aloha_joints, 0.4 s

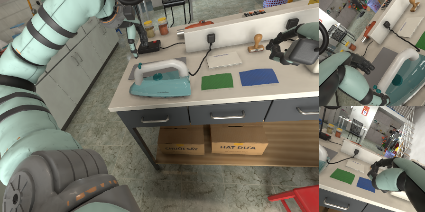R joints 130 41 -80 110 -131 60 -104, 476 151 231, 4 43 -90, 85 46 26, 0, tips 28 65 79, 24 93 102, 4 34 54. L joints -47 90 91 118 118 -109 86, 395 495 230, 0 0 -100, -84 -54 0, 57, tips 13 -4 105, 18 -74 106, 4 -75 105. Torso joints 125. Camera 197 72 428, 29 64 -71, 76 -61 -23
[-0.814, 1.571, 1.595, 2.057, 2.054, -1.905, 1.507, 0.71, 0.013, -0.004, 0.105, 0.018, -0.074, 0.106, 0.004, -0.075, 0.105, 2.261, 0.718, -1.397, 1.917, -2.283, 1.043, -1.812, 0.00, 0.028, 0.065, 0.079, 0.024, 0.093, 0.102, 0.004, 0.034, 0.054, 0.125]

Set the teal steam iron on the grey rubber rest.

[-0.816, 1.664, 1.511, 2.005, 1.978, -1.958, 1.750, 0.72, 0.013, -0.004, 0.105, 0.018, -0.074, 0.106, 0.004, -0.075, 0.105, 2.047, 0.628, -1.353, 1.855, -2.499, 0.756, -1.753, 0.00, 0.028, 0.065, 0.079, 0.024, 0.093, 0.102, 0.004, 0.034, 0.054, 0.125]
